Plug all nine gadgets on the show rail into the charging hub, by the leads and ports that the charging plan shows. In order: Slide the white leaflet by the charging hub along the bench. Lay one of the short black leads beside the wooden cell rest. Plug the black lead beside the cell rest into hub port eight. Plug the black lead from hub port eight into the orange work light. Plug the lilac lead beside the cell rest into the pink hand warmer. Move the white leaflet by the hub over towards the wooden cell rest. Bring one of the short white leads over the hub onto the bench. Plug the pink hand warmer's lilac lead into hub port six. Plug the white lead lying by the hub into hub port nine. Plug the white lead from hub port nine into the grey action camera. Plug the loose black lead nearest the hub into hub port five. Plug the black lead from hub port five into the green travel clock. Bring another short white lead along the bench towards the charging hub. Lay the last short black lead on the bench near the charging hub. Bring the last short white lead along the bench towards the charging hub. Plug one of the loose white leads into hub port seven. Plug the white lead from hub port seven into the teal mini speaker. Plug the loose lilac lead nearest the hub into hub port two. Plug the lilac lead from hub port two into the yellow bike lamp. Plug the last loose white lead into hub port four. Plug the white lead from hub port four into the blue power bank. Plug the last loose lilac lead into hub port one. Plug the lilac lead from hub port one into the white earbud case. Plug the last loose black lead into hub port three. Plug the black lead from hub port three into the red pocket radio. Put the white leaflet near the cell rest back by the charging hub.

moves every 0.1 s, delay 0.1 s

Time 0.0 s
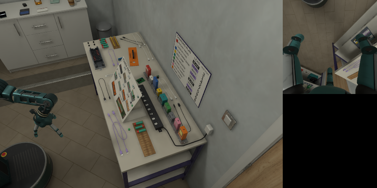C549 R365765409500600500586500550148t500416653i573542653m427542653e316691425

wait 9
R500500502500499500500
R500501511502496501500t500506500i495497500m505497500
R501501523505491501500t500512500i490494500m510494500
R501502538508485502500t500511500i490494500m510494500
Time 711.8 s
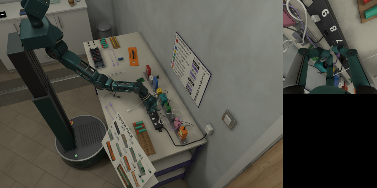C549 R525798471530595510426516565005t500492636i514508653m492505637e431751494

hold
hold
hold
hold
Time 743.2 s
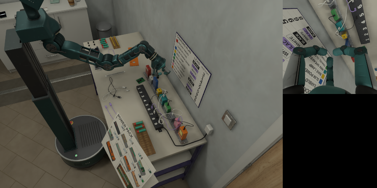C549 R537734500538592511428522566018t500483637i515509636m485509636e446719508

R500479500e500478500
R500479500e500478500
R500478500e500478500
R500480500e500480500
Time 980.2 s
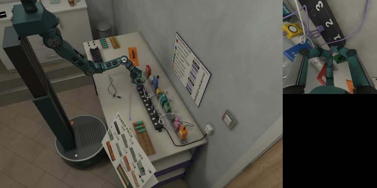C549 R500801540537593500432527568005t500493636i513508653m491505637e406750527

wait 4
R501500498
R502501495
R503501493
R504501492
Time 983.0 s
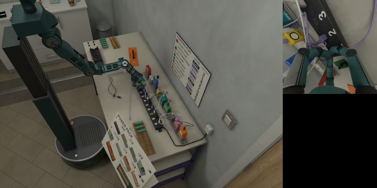C549 R502805534538592500432528568005t500493634i512507652m491505635e407750525

R499507500
R500503500
R500500500
R500498500
R500497500
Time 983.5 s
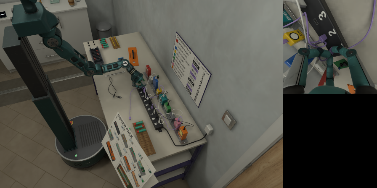C549 R502805534537593500432527568004t500493635i512507652m491505636e407750525

R500497500i499500500
hold
hold
Rt500494501i499499483m498501500
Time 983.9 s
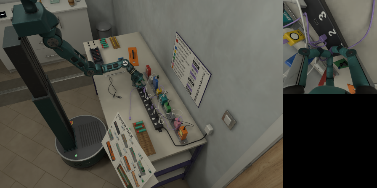C549 R502805534536593500432527568004t500493635i513507653m491505636e407750525

R500499500t500487502i503502478m493504500
R500500500t500486502i506504478m492505500
Rt500489501i506503495
R499500500t500499499i502501503m498501500
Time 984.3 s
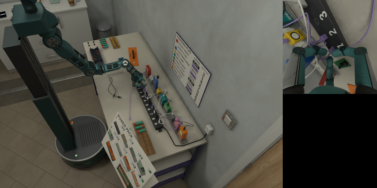C549 R502804534537593500432527568019t500481637i515508630m485509636e407750525

R498497500t500503499i499500506
R497494500
R495489500
R492481500
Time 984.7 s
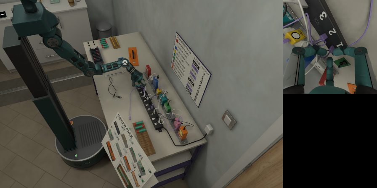C549 R502803534537593500432527568019t500482636i515509636m484509636e406751525

R489475500
R487470500
R488470500
R492481500
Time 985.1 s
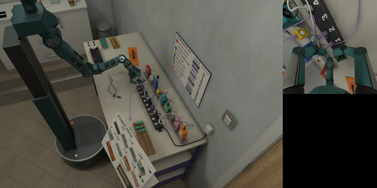C549 R497791534537593500432527568019t500482636i515509636m484509636e403752524

hold
hold
hold
hold
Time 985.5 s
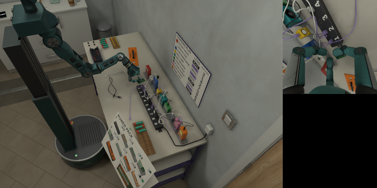C549 R496788534537593500432527568019t500482636i515509636m484509636e402753524

hold
R501501496505505499500i499499500m501499500
R502504490510511497500t500503499i496498498m504498498
R503507484516518495500t500501500i499499500m501499500
R504509480520523494500t500503498i496498498m504498498
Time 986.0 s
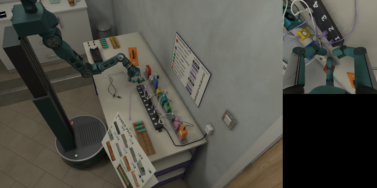C549 R496789532538592504437523575017t500483636i514508636m485508636e402753523

R503510478522526494500t500500501i501501501m499500501
R502511478522526493500
R503510479521526493500t500499501
R502509480520526493500
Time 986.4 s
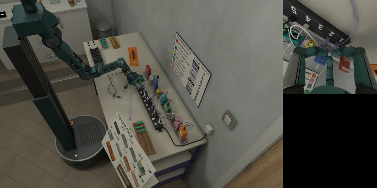C549 R498793524550585515469501595014t500484636i513507636m487508636e400754519

R501509480520527493500
R501509479521527493500
R501508480521527493500
R500508480520527494500
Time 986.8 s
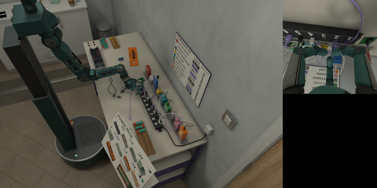C549 R499796515565574517505473596015t500484636i514508636m486508636e397755515

R499508481520528494500
R499507481520528493500
R499507482519528493500
R498506482519528494500
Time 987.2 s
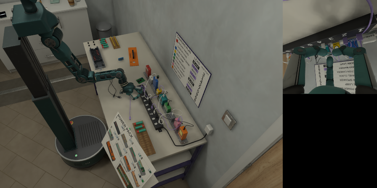C549 R499799507577563509536445576015t500484636i514508636m486508636e395756513

R498506482519528494500
R497505482519528494500
R497505483519529495500
R496504484519529495500
